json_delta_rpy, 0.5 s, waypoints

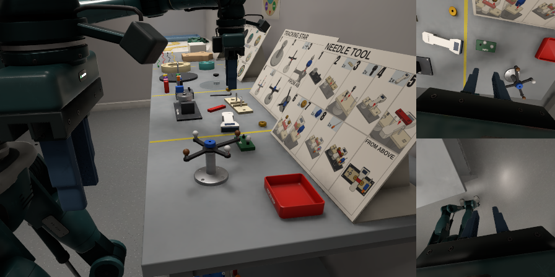R 311 -367 206, 0 1 -100, 0 -100 -1, 31. L 532 125 182, 0 0 -100, 0 -100 0, 31. Base. Camera 424 -627 361, 5 91 -40, 100 -7 -4

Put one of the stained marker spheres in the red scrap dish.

{"right": {"position": {"x": -25.4, "y": -44.0, "z": -50.5}, "rotation": {"roll": -0.6, "pitch": -0.2, "yaw": -0.2}, "grip": 0.23}, "left": {"position": {"x": 25.3, "y": 47.9, "z": -32.2}, "rotation": {"roll": 0.1, "pitch": -0.2, "yaw": 0.1}, "grip": 0.23}, "base": {"forward": -0.1, "left": 0.3, "turn_left": 0.0}}
